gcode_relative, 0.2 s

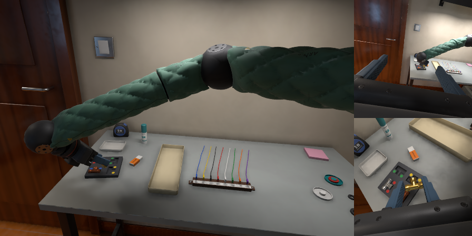R 877 22 77, 14 -70 -71, -98 -19 0, 39. L 647 532 394, 67 -74 -7, -74 -67 -6, 110. Camera 268 198 495, 71 -59 -40, -63 -78 3

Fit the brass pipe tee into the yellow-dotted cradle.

T1 G91 G1 X2.5 Y-5.1 Z-0.8 A0.0 B0.1 C-8.1 S29.5
